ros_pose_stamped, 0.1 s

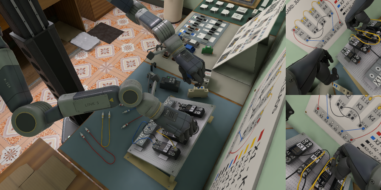R 676 -24 135, 32 6 -95, 92 20 32, 0, tips 18 39 102, 20 50 103, 6 43 69, -10 41 62, -22 40 56. L 612 171 145, 40 -3 -92, -87 29 -39, 10, tips 18 -30 107, 18 -65 108, 6 -43 74, -10 -40 66, -22 -39 60. Base. Camera 746 -315 734, -37 46 -80, 82 58 -5
right_pose: {position: {x: 0.6759, y: -0.0239, z: 0.1351}, orientation: {x: 0.620, y: 0.768, z: 0.126, w: 0.105}}
right_gripper: {position: 0.0000}
right_thumb: {thumb_x: 0.0183, thumb_y: 0.0385, thumb_z: 0.1019}
right_index: {index_x: 0.0199, index_y: 0.0501, index_z: 0.1034}
right_middle: {middle_x: 0.0064, middle_y: 0.0433, middle_z: 0.0690}
right_ring: {ring_x: -0.0098, ring_y: 0.0414, ring_z: 0.0616}
right_little: {little_x: -0.0216, little_y: 0.0402, little_z: 0.0556}
left_pose: {position: {x: 0.6119, y: 0.1709, z: 0.1451}, orientation: {x: -0.581, y: 0.787, z: -0.134, w: 0.156}}
left_gripper: {position: 0.0096}
left_thumb: {thumb_x: 0.0178, thumb_y: -0.0295, thumb_z: 0.1067}
left_index: {index_x: 0.0176, index_y: -0.0648, index_z: 0.1081}
left_middle: {middle_x: 0.0060, middle_y: -0.0434, middle_z: 0.0741}
left_ring: {ring_x: -0.0101, ring_y: -0.0404, ring_z: 0.0661}
left_little: {little_x: -0.0216, little_y: -0.0392, little_z: 0.0598}
base: {forward: 0.0000, left: 0.0000, turn_left: 0.000}

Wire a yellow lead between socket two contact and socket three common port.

right_pose: {position: {x: 0.6781, y: -0.0267, z: 0.1170}, orientation: {x: 0.625, y: 0.766, z: 0.112, w: 0.099}}
right_thumb: {thumb_x: 0.0174, thumb_y: 0.0435, thumb_z: 0.1045}
right_index: {index_x: 0.0200, index_y: 0.0456, index_z: 0.1050}
right_middle: {middle_x: 0.0064, middle_y: 0.0436, middle_z: 0.0697}
right_ring: {ring_x: -0.0098, ring_y: 0.0414, ring_z: 0.0621}
right_little: {little_x: -0.0213, little_y: 0.0402, little_z: 0.0559}
left_pose: {position: {x: 0.6153, y: 0.1710, z: 0.1430}, orientation: {x: -0.582, y: 0.787, z: -0.133, w: 0.155}}
left_gripper: {position: 0.0097}
left_thumb: {thumb_x: 0.0178, thumb_y: -0.0296, thumb_z: 0.1067}
left_index: {index_x: 0.0176, index_y: -0.0645, index_z: 0.1080}
left_middle: {middle_x: 0.0059, middle_y: -0.0436, middle_z: 0.0744}
left_ring: {ring_x: -0.0101, ring_y: -0.0404, ring_z: 0.0657}
left_little: {little_x: -0.0208, little_y: -0.0390, little_z: 0.0591}
base: {forward: -0.0001, left: 0.0000, turn_left: 0.000}
